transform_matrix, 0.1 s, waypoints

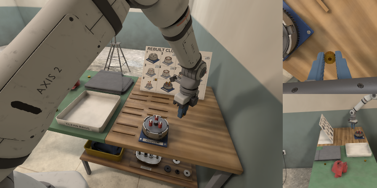R 415 -471 912, 0 -1 -100, 58 -81 1, 19. Base. Camera -28 -242 1333, 82 -7 -57, -7 -100 3
matrix: 0.811 0.584 0.005 0.415 0.584 -0.811 -0.009 -0.471 -0.001 0.010 -1.000 0.912; gripper: 0.019
base: 0.000 0.000 0.000

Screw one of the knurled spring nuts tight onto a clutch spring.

matrix: 0.392 0.920 0.003 0.403 0.920 -0.392 -0.005 -0.429 -0.003 0.005 -1.000 0.951; gripper: 0.000
